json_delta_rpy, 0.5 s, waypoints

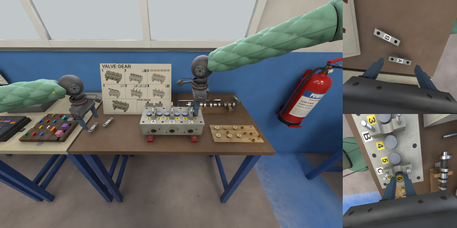R 665 -118 135, 0 0 -100, 100 0 0, 22. L 657 423 60, 1 -1 -100, -99 12 -1, 82. Base. Head 0 39. Camera 147 3 533, 77 0 -64, 0 -100 0

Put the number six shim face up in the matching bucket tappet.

{"right": {"position": {"x": -0.6, "y": -2.0, "z": -11.6}, "grip": 0.00}, "left": {"position": {"x": -0.3, "y": 0.0, "z": 0.2}}}
